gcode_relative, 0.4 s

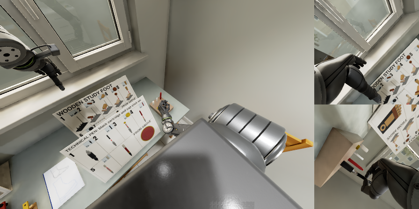R 422 -351 108, 45 -89 -2, 89 45 6, 0, tips 14 31 90, 16 46 92, 5 38 54, -9 36 93, -17 32 46. L 563 76 442, 0 0 -100, -100 0 0, 81, tips 13 10 103, 18 -89 104, 3 -90 105, -11 -90 102, -24 -88 86. Base. Head -36 55. Camera 110 -42 711, 46 -34 -82, -59 -81 0

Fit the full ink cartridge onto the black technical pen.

T1 G91 G1 X-0.1 Y-0.1 Z-4.0 A0.0 B0.0 C0.0 S0.3
